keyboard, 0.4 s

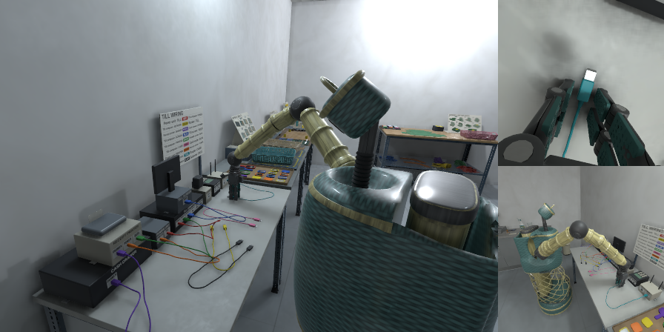R -70 655 1420, 0 100 0, 28 0 96, 31. Base. Camera 1474, 1 31 95, 100 -2 0

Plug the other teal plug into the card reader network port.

> a1 f1 x31
